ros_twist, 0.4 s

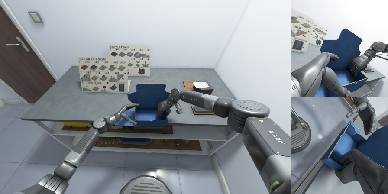R 533 -105 798, 10 -25 -96, -4 97 -26, 5, tips 17 37 122, 21 56 123, 4 58 123, -12 59 122, -27 60 109. L 484 92 863, 10 -93 -36, -96 0 -28, 96, tips 15 15 122, 21 -107 123, 4 -108 124, -12 -109 120, -29 -106 101. Base. Head 4 45. Camera 75 5 1440, 70 4 -71, 6 -100 0

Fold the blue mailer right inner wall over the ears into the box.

right_twist: {linear: {x: -0.001, y: -0.001, z: 0.004}, angular: {x: 0.00, y: 0.00, z: 0.00}}
right_gripper: {position: 0.000}
right_thumb: {thumb_x: 0.000, thumb_y: 0.000, thumb_z: 0.000}
right_index: {index_x: 0.000, index_y: 0.000, index_z: 0.000}
right_middle: {middle_x: 0.000, middle_y: 0.000, middle_z: 0.000}
right_ring: {ring_x: 0.000, ring_y: 0.000, ring_z: 0.000}
right_little: {little_x: 0.000, little_y: 0.000, little_z: 0.000}
left_twist: {linear: {x: -0.013, y: -0.039, z: 0.013}, angular: {x: 0.47, y: -0.19, z: 0.02}}
left_gripper: {position: 0.096}
left_thumb: {thumb_x: 0.000, thumb_y: -0.008, thumb_z: 0.003}
left_index: {index_x: 0.000, index_y: 0.007, index_z: 0.003}
left_middle: {middle_x: 0.000, middle_y: 0.014, middle_z: 0.001}
left_ring: {ring_x: 0.000, ring_y: 0.013, ring_z: 0.000}
left_little: {little_x: 0.001, little_y: 0.012, little_z: 0.006}
cmd_vel: {linear: {x: 0.000, y: 0.000}, angular: {z: 0.000}}
head: {pan: 0.00, tilt: 0.00}
